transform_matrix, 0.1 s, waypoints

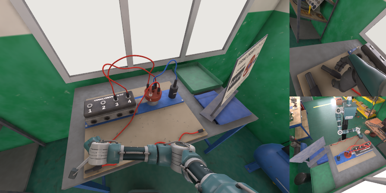R 320 263 34, -1 4 -100, 67 74 2, 31, tips 15 24 124, 24 70 125, 6 70 125, -10 41 66, -22 39 59. Base. Camera 132 -1 681, 67 0 -74, -1 -100 0
matrix: -0.740 0.673 -0.015 0.320 0.672 0.739 0.044 0.263 0.041 0.023 -0.999 0.034; gripper: 0.031; thumb: 0.015 0.024 0.124; index: 0.024 0.070 0.125; middle: 0.006 0.070 0.125; ring: -0.010 0.041 0.066; little: -0.022 0.039 0.059
base: 0.000 0.000 0.000

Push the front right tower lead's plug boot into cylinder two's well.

matrix: -0.739 0.673 -0.014 0.320 0.672 0.739 0.045 0.263 0.040 0.024 -0.999 0.034; gripper: 0.023; thumb: 0.015 0.029 0.124; index: 0.024 0.067 0.125; middle: 0.006 0.066 0.125; little: -0.022 0.039 0.060
